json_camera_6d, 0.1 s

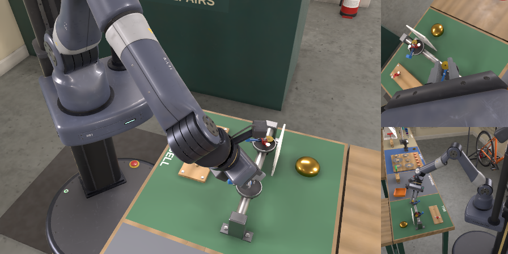R 136 92 748, 59 34 74, 46 60 -65, 19. Base. Camera 1537, -3 -73 -68
{"arm": {"position": [0.136, 0.092, 0.748], "rotation": [0.662, -0.722, -0.198, 0.464, 0.604, -0.648], "gripper": 0.019}, "base": [0.000, 0.000, 0.000]}

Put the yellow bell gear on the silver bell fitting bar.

{"arm": {"position": [0.137, 0.098, 0.755], "rotation": [0.662, -0.723, -0.199, 0.464, 0.604, -0.649], "gripper": 0.000}, "base": [0.000, 0.000, 0.000]}
